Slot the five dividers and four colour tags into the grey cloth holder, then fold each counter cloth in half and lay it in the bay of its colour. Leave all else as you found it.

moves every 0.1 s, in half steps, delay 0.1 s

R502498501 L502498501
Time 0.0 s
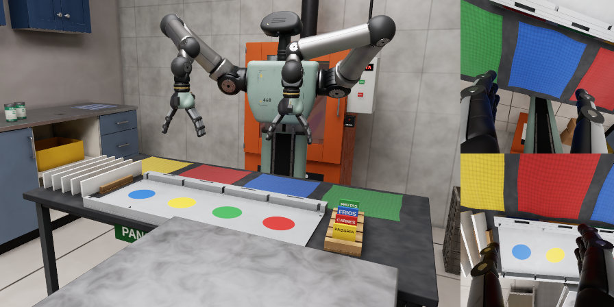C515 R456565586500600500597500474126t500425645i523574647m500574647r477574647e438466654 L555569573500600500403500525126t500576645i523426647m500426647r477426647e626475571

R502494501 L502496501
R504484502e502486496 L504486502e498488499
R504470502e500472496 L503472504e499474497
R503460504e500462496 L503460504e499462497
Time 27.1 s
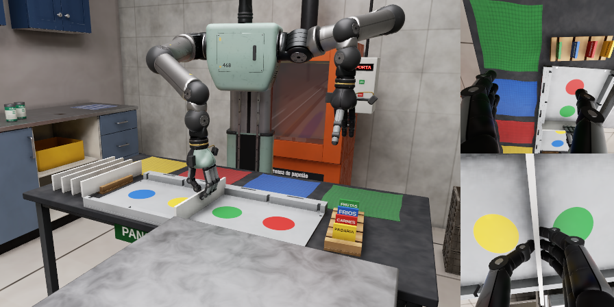C515 R480602521506600498590493458001t500490644i523509646m500509646r477509646e438501580 L588558527499600500456500410126t500576645i523426647m500426647r477426647e635466579

hold
hold
R498512504
R498514504
hold
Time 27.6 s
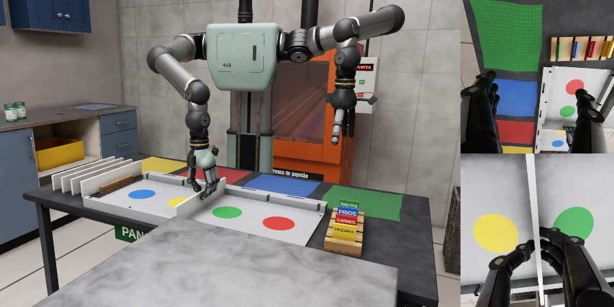C515 R480602521506600497590494458001t500490644i523509646m500509646r477509646e439501580 L588558527499600500456500410126t500576645i523426647m500426647r477426647e635466579

R496516505
R496520505
Rt500530480i500482491m500482491r500482491
R497520505
hold
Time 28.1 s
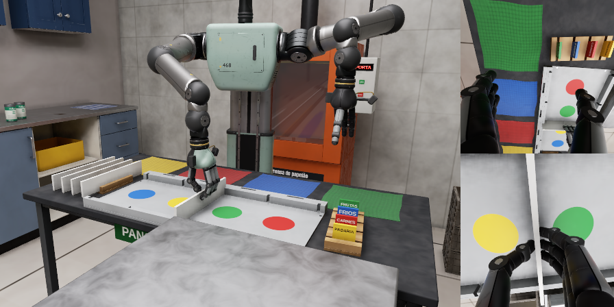C515 R480602521506600497590493458001t500490644i523509646m500509646r477509646e439501580 L588558528499600500456500410126t500576645i523426647m500426647r477426647e635466579

hold
hold
R496516505
R496512505
R496508505
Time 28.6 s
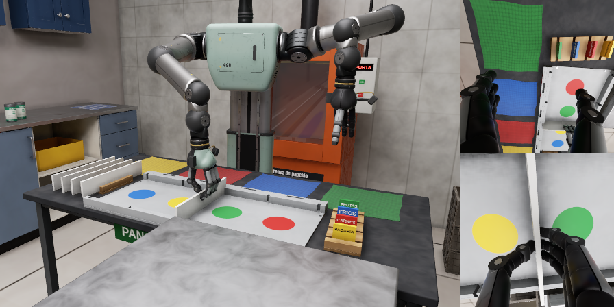C515 R480602521506600497590493458001t500490643i523509646m500509646r477509646e439501580 L588558527499600500456500410126t500576645i523426647m500426647r477426647e635466579

R496504505
R496500505
R496498505
R497494505
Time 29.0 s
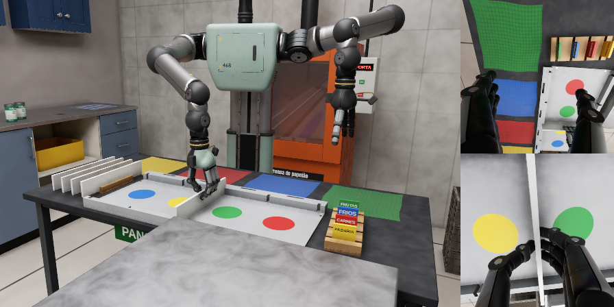C515 R480602521506600497590494458001t500490643i523509646m500509646r477509646e438501580 L588558527499600500456500410126t500576645i523426647m500426647r477426647e635466579

R498490504
hold
hold
hold
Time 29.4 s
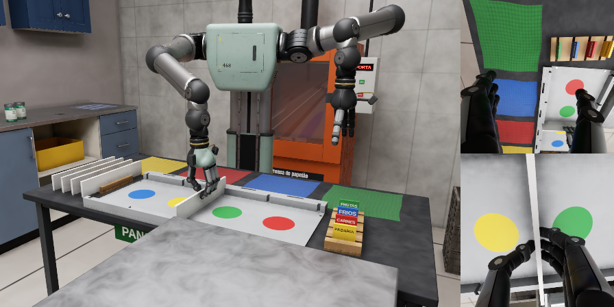C515 R480601521506600497590494458001t500490644i523509646m500509646r477509646e438500580 L588558527499600500456500410126t500576645i523426647m500426647r477426647e635466579

R498500504
R498504504
R497506505
R497506505
